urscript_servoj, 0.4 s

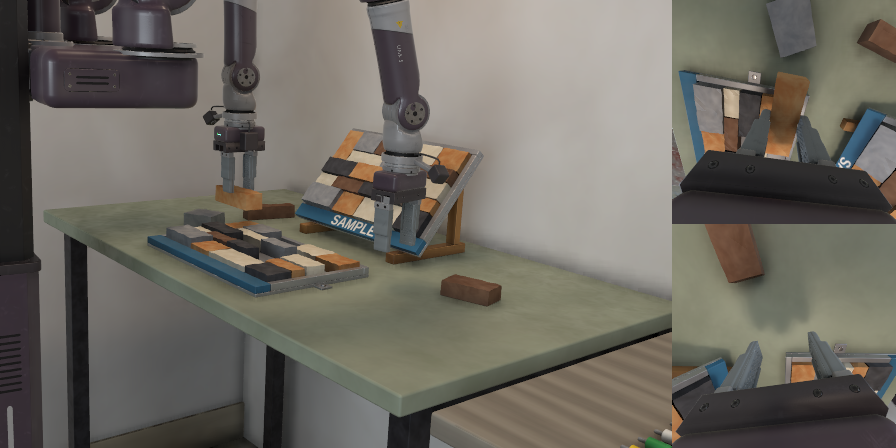R joints 9 65 11 88 2 16 -119, 467 -251 79, -1 1 -100, -95 -32 1, 65. L joints -5 36 46 96 -1 1 -76, 362 160 110, 1 0 -100, 99 13 1, 38. Torso joints 905. Base. Camera -369 -1373 413, 52 82 -22, 85 -53 5
servoj([0.1564, 1.1429, 0.1977, 1.5356, 0.0272, 0.2747, -2.0791]) # right
rq_move(78) # right
servoj([-0.0951, 0.6317, 0.8010, 1.6759, -0.0166, 0.0236, -1.3302]) # left
rq_move(151) # left
set_torso([0.905])
set_base([0.000, 0.000, 0.0000])

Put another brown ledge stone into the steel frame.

servoj([0.2891, 1.3726, 0.0612, 1.1715, -0.0121, 0.5359, -2.2240]) # right
servoj([-0.4805, 0.6736, 0.7636, 1.6778, 0.1763, 0.0216, -1.1462]) # left
rq_move(181) # left
set_base([0.000, 0.000, 0.0003])
